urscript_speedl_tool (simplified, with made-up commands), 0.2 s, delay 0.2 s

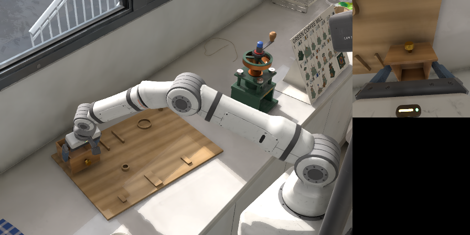R -320 1163 1222, -24 93 29, -77 0 -64, 110. Base. Camera 1233, 1 64 77, 100 -2 0

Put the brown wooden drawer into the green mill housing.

speedl(in_tool([0.000, 0.000, 0.003, 0.00, 0.00, 0.00]), a=5)
rq_move(0)
set_base([0.000, 0.000, 0.00])
